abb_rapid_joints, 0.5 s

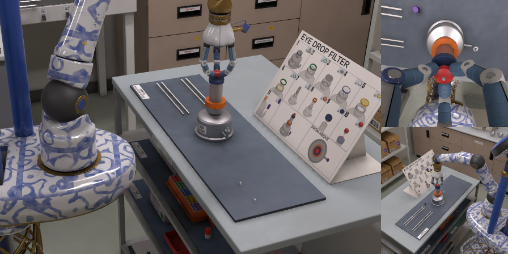R joints -50 23 -33 93 14 68 112, 481 199 208, 1 2 -100, -15 -99 -2, 18, tips 0 -18 145, 14 8 144, -15 9 144. Torso joints 487. Base. Camera 103 -1398 949, 16 86 -49, 98 -17 2
MoveAbsJ [-50.3,23.1,-33.3,92.5,14.2,67.9,112.4], vmax, fine, tool0;
g_MoveTo 18.3;
Set_thumb [0.0,-17.7,144.9];
Set_index [14.3,7.6,144.4];
Set_middle [-15.1,8.9,144.4];
Set_torso [487.1];
Set_base [0.0,0.0,0.0];

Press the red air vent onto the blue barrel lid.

MoveAbsJ [-50.4,22.9,-33.3,91.9,13.8,68.9,112.6], vmax, fine, tool0;
g_MoveTo 15.2;
Set_thumb [0.0,7.2,130.0];
Set_index [-16.6,-9.4,120.7];
Set_middle [15.8,-9.0,120.8];
Set_base [0.0,-0.1,0.0];
